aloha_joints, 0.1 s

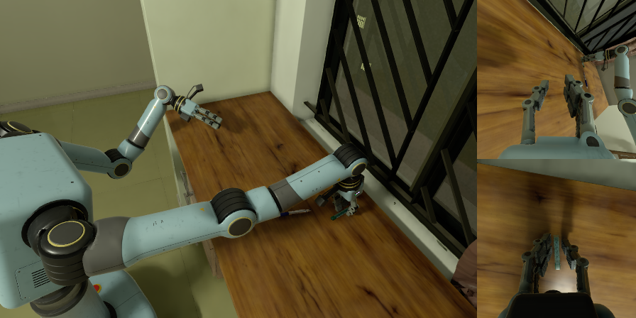R joints 95 21 27 6 -93 -9, 758 -485 14, 24 -4 -97, -18 -98 0, 19. L joints 58 0 91 -125 86 12, 694 48 82, 43 -83 -36, -42 -54 73, 30. Torso joints 153. Camera 109 -725 741, 50 57 -65, 74 -67 -1
[1.018, -0.009, 1.588, -2.173, 1.509, 0.204, 0.29, 1.664, 0.373, 0.464, 0.111, -1.622, -0.164, 0.18, 0.153]

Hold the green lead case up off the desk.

[1.018, -0.009, 1.587, -2.174, 1.509, 0.204, 0.29, 1.661, 0.375, 0.466, 0.114, -1.623, -0.173, 0.00, 0.153]
